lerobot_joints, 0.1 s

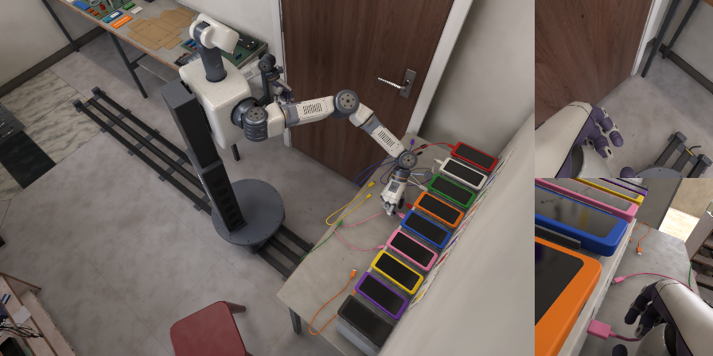R joints 86 13 123 61 24 59 -49, 397 -683 831, -2 -35 -94, -98 -20 9, 14, tips 18 27 106, 17 68 108, 6 43 74, -10 41 65, -21 39 59. L joints 15 27 -27 126 52 -96 54, 365 64 866, -51 -44 -74, -86 21 46, 14, tips 17 -26 106, 17 -67 108, 7 -43 74, -10 -40 66, -21 -39 60. Torso joints 690. Base. Camera -281 -982 2104, 23 50 -84, 82 -56 -10
{"right_j1.pos": 85.5, "right_j2.pos": 13.5, "right_j3.pos": 122.9, "right_j4.pos": 60.8, "right_j5.pos": 23.6, "right_j6.pos": 59.2, "right_j7.pos": -49.2, "right_grip.pos": 15, "right_thumb_x.pos": 17.7, "right_thumb_y.pos": 26.5, "right_thumb_z.pos": 106.4, "right_index_x.pos": 17.1, "right_index_y.pos": 67.8, "right_index_z.pos": 108.0, "right_middle_x.pos": 6.4, "right_middle_y.pos": 43.2, "right_middle_z.pos": 73.8, "right_ring_x.pos": -10.1, "right_ring_y.pos": 40.9, "right_ring_z.pos": 65.3, "right_little_x.pos": -21.4, "right_little_y.pos": 39.4, "right_little_z.pos": 59.2, "left_j1.pos": 14.6, "left_j2.pos": 27.3, "left_j3.pos": -27.3, "left_j4.pos": 126.1, "left_j5.pos": 51.8, "left_j6.pos": -95.9, "left_j7.pos": 54.3, "left_grip.pos": 15, "left_thumb_x.pos": 17.1, "left_thumb_y.pos": -26.2, "left_thumb_z.pos": 106.2, "left_index_x.pos": 17.2, "left_index_y.pos": -67.3, "left_index_z.pos": 107.8, "left_middle_x.pos": 6.5, "left_middle_y.pos": -43.2, "left_middle_z.pos": 74.4, "left_ring_x.pos": -9.7, "left_ring_y.pos": -39.9, "left_ring_z.pos": 65.9, "left_little_x.pos": -21.4, "left_little_y.pos": -38.8, "left_little_z.pos": 59.7, "t1.pos": 690.3, "forward.pos": 0.0, "left.pos": 0.0, "turn_left.pos": 0.0}

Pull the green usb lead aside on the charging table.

{"right_j1.pos": 85.6, "right_j2.pos": 13.4, "right_j3.pos": 122.8, "right_j4.pos": 61.0, "right_j5.pos": 23.6, "right_j6.pos": 59.1, "right_j7.pos": -49.2, "right_grip.pos": 15, "right_thumb_x.pos": 17.8, "right_thumb_y.pos": 25.8, "right_thumb_z.pos": 106.3, "right_index_x.pos": 17.3, "right_index_y.pos": 68.4, "right_index_z.pos": 108.0, "right_middle_x.pos": 6.4, "right_middle_y.pos": 43.6, "right_middle_z.pos": 73.6, "right_ring_x.pos": -10.1, "right_ring_y.pos": 40.0, "right_ring_z.pos": 65.6, "right_little_x.pos": -21.8, "right_little_y.pos": 39.5, "right_little_z.pos": 58.8, "left_j1.pos": 14.6, "left_j2.pos": 27.3, "left_j3.pos": -27.3, "left_j4.pos": 126.1, "left_j5.pos": 51.9, "left_j6.pos": -95.8, "left_j7.pos": 54.3, "left_grip.pos": 15, "left_thumb_x.pos": 17.1, "left_thumb_y.pos": -25.6, "left_thumb_z.pos": 106.8, "left_index_x.pos": 17.1, "left_index_y.pos": -67.2, "left_index_z.pos": 107.9, "left_middle_x.pos": 6.6, "left_middle_y.pos": -43.3, "left_middle_z.pos": 74.6, "left_ring_x.pos": -9.7, "left_ring_y.pos": -39.9, "left_ring_z.pos": 65.9, "left_little_x.pos": -20.8, "left_little_y.pos": -38.8, "left_little_z.pos": 59.1, "t1.pos": 690.3, "forward.pos": 0.0, "left.pos": -0.1, "turn_left.pos": 0.0}
